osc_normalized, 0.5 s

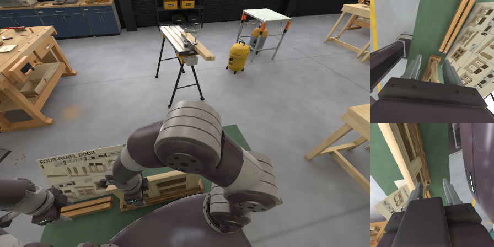R 234 57 1096, 0 -1 -100, -98 19 0, 54. L 298 330 1066, -1 -1 -100, 100 -1 -1, 54. Base. Camera 12 -30 1703, 60 -27 -75, -41 -91 0

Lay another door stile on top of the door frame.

done
